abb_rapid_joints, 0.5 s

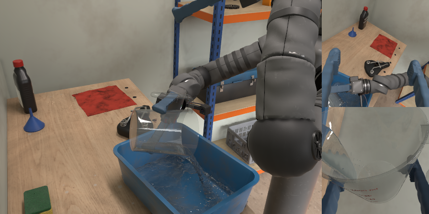R joints 59 10 -70 104 -152 26 -84, 491 279 247, 28 96 -1, -23 8 97, 114. L joints 97 52 -27 130 -124 114 14, 404 161 521, 72 -53 -45, -54 -83 12, 124. Camera 419 888 642, 8 -88 -48, -100 -9 0
T_ROB_R: MoveAbsJ [59.0,9.7,-70.1,103.7,-152.4,25.6,-84.2], vmax, fine, tool0;
T_ROB_R: g_MoveTo 113.5;
T_ROB_L: MoveAbsJ [96.6,51.8,-26.9,129.9,-124.1,114.3,14.4], vmax, fine, tool0;
T_ROB_L: g_MoveTo 124.0;

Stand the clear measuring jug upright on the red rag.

T_ROB_R: MoveAbsJ [57.5,9.7,-69.5,104.5,-154.7,24.8,-85.0], vmax, fine, tool0;
T_ROB_R: g_MoveTo 104.4;
T_ROB_L: MoveAbsJ [96.7,51.8,-26.9,129.9,-124.1,114.4,14.4], vmax, fine, tool0;
